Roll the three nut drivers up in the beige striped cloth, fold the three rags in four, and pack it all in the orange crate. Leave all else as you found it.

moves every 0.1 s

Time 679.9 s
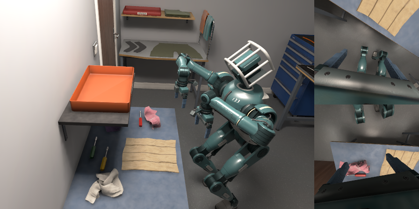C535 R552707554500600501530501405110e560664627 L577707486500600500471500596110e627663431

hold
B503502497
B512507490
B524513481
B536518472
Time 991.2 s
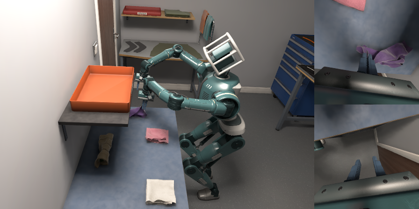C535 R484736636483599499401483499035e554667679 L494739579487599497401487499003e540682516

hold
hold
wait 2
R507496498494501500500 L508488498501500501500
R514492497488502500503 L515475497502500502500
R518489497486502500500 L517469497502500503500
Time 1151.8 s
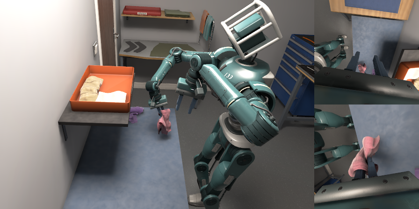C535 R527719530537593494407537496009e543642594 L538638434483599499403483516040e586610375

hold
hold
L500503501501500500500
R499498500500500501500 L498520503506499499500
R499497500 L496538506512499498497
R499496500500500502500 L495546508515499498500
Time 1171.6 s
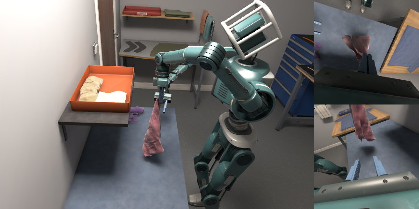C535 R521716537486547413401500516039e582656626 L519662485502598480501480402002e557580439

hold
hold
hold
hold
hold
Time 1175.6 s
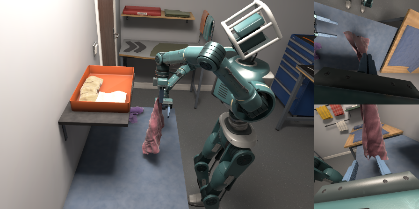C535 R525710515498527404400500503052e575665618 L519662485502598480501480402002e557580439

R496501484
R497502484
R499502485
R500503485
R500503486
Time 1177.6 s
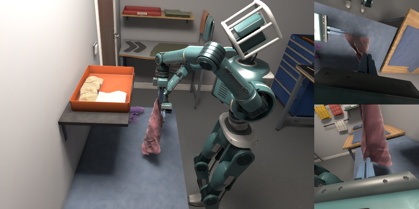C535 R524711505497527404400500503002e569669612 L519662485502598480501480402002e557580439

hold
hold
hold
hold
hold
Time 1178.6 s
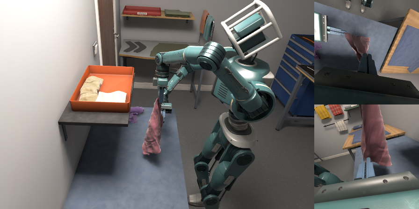C535 R524711505497527404400500503002e569669612 L519662485502598480501480402002e557580439

hold
hold
hold
hold
R501497500505500501500 L501499492501506501500
R501494499509500501500 L501499484502512501500
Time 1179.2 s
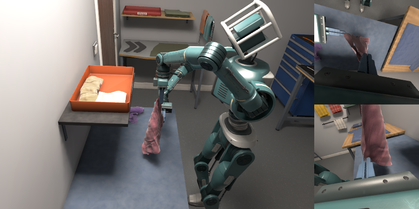C535 R524710505497532405400499503002e568667613 L519662483500598480495480402002e557580437

R500492497510501501500 L501498481502515501500
R500493497511501501500 L502499481502515501500
R501492498511501501500 L502499482502515501500
R501491498510501501500 L502500482502515501500
R501491497510501501500 L502500482502514501500
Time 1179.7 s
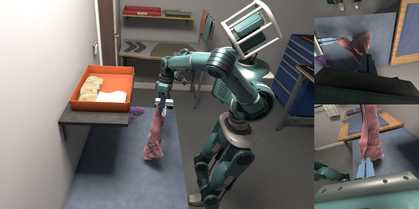C535 R524706504494550414400497504002e560651613 L520662473493599486468484407002e561580423

R500491497510501501500 L502500483502514501500
R500491497510501501500 L501501483501515501500e505510472
R500491497511501501500 L502501483501515500500e503516469
R500490497511501501500 L502502482502515500500
R500490496510501501500 L502502482502515501500
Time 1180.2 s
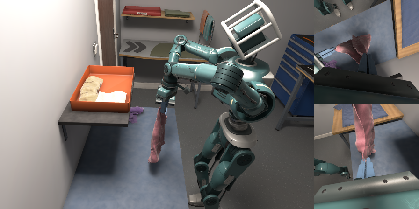C535 R524701502492566425400494505002e550625604 L521662463488599492443487419002e564585408

R500490496510501501500 L502501483502515501500
R501490497511501501500 L502501484502514501500
R501490498511501501500 L502503485501513501500
R501490499510501501500 L503505486500513501500
R501489501509501502500 L504506487499513501500e507514481
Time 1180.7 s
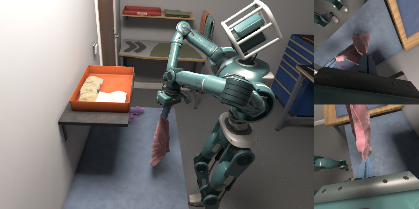C535 R525695501489579440401491506002e547600586 L522664455485599498424487437002e570591395

R501489501510501502500 L504506487499512502500e507518479
R502489499510501502500 L504507487500512502500
R502489499510501502500 L504507487500513501500
R502488499510501502500 L504507487500512501500
R501488499510500501500e514479476 L504507488500512501500
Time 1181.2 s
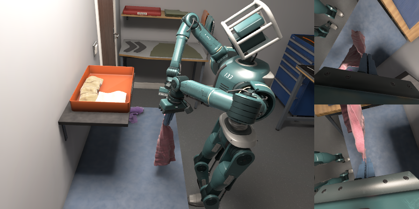C535 R526689501485589456401486505002e554583570 L524668447482598502412484456002e575599386

R501488498510500501500e514482478 L504508489500513501500e510517485
R502488497510501502500e514484480 L504508489500513501500e509520485
R502487497510501502500e514485480 L504507489499512502500e510518486
R501487497509501502500 L504507490499512502500e511514488
R502488496509501502500 L504508491500512501500e511512490
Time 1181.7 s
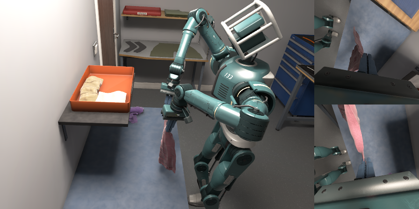C535 R526682499482595473402482504002e562574558 L526672441480598506404481479002e580608378

R502488496510500502500 L504508491500512501500e512511490
R501488495510500501500 L504508491500513501500e512510491
R501489495509501501500 L503507492500512501500
R501493497505501501500 L502504495500507501500
R500498499502500501500
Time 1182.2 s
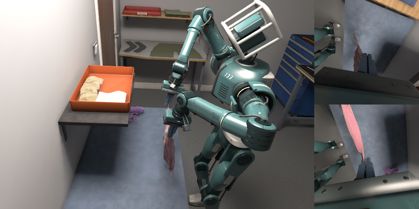C535 R527676497480597488402480502002e567570550 L528675438479597510402479497002e586614374

hold
hold
R500500500
hold
hold
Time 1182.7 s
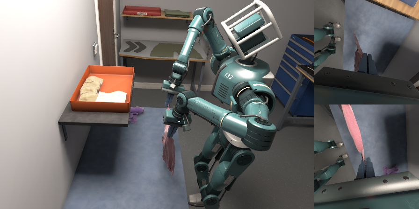C535 R527677497479597488402479501002e567570550 L528675438479597510402479497002e586614374

hold
hold
hold
hold
hold
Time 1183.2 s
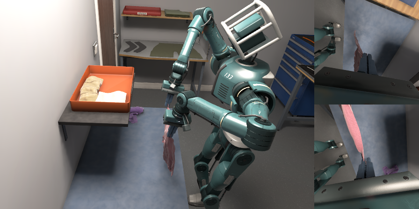C535 R527677497479597488402479501002e567570550 L528675438479597510402479497002e586614374

R503508501500500499500 L503508499500500499500
R506517501500500497500 L506517498500500498500e499512498
R507520501500500497500 L508520498500501497500e500513497
R507520500500499497500 L508520497500501497500e500511498
R508519501500499497500 L508519498500500497500e500508498
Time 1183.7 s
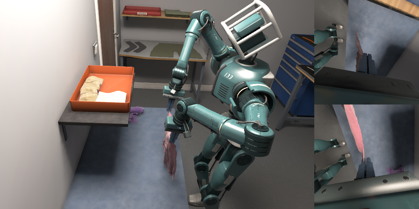C535 R530686497484598488401484500002e564573547 L531684437484598510401484497002e586619372

R507519501500500498500 L507520498500500497500
R500521501 L501521498
R494522500500500501500e491513488 L495522499500500501500e495510501
R491522500500500502500e490514489 L492523500500500503500e493511501
R491521500500500503500e490513488 L491521500500500503500
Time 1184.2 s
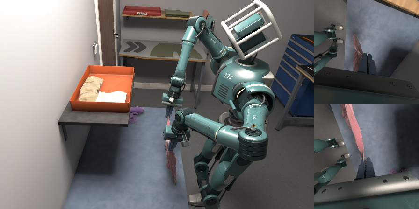C535 R529698498484598488401484501002e559580541 L530696436483598510401483497002e584623373

R489518500500500503500e491513489 L488518500500500503500
R486516499500501504500e489515496 L486516500500500503500
R483515499500501504500e485516503 L485515499500500504500
R483515500499500504500e484517505 L484515499500500504500
R484514501500500504500e486517506 L484515500500500504500
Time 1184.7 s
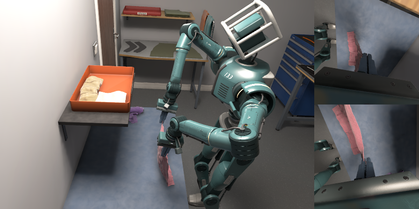C535 R521707498477597488403477502002e551588540 L521705436477597510403477496002e578625375

R485514500500501504500e487518505 L484514500500500504500
R485514499500501504500e487518504 L484514499500500504500e492509504
R484515500500500504500e488518504 L485515500500500504500e492513503
R484515500500500504500e489519504 L485515500500499504500e492511504
R484514500500500504500e489520506 L484514500500499504500
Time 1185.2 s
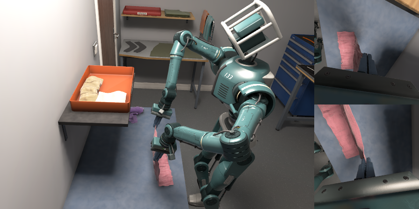C535 R512715498470595488405470502002e544599543 L513713436470595510405470495002e573630377

R484514499500500504500e489521508 L484514499499500504500
R483514500500501504500e489522509 L484515499499500504500
R482514500e489524510 L483515500500500503500
R481514499e490525511 L482514500
R480515499500500501500e491527511 L481514499500500501500
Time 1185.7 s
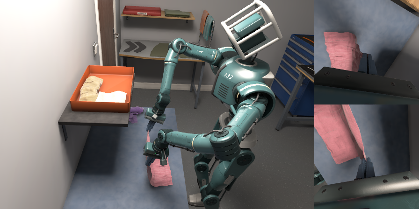C535 R502723497466593488406466503002e538612548 L503722436465593509406466495002e567633382

R480515500e492528511 L480514499
R481514500499500502500e493528510 L481515499500500501500
R480514500e495527509 L480515500
R480515499e496529506 L480515500500500501500
R480515499500500501500e498527505 L481514499
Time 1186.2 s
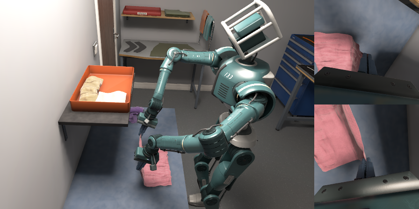C535 R491732497464593488407465504002e535627553 L492730436464593510407465495002e559637388

R481514499 L481514499500500502500
R481514499500500501500e500529502 L481514500
R480514499e501532503 L480514500
R481514501500500502500e502528500 L482514500500500501500
R489508501e502515501 L489508499
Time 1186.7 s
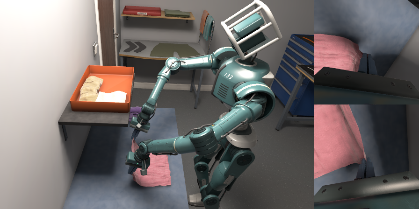C535 R481739497463592488407463503002e535643554 L482738436463592510407463495002e553643395

R497502500
hold
hold
L500500500
hold
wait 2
